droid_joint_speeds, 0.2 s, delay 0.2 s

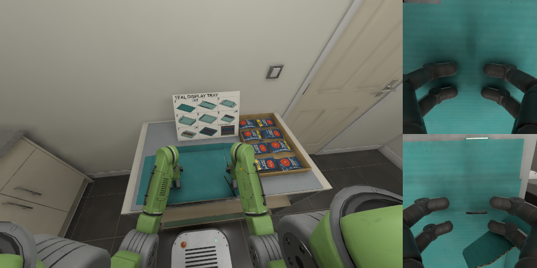R joints -1 -44 72 79 124 138 -54, 374 -208 36, -1 -5 -100, -100 -1 1, 49, tips 19 -33 131, 18 32 131, -18 32 131, -18 -32 131. L joints -16 -21 45 86 124 143 -40, 409 102 9, 1 0 -100, 100 1 1, 31, tips 18 23 131, 18 -24 130, -18 -24 130, -18 24 131. Torso joints 743. Base. Camera 106 -8 737, 65 -6 -76, -9 -100 0

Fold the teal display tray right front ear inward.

[-0.27, -0.14, -0.08, 0.21, 0.02, 0.00, 0.27, 0.62, 0.000, 0.000, 0.000, 0.000, 0.000, 0.000, 0.000, -0.005, 0.001, 0.000, 0.000, 0.000, 0.00, 0.00, 0.00, 0.00, 0.00, 0.00, 0.00, 0.68, 0.000, 0.000, 0.000, 0.000, 0.000, 0.000, 0.000, 0.000, 0.000, 0.000, 0.000, 0.000, 0.000, 0.000, 0.000, 0.00]
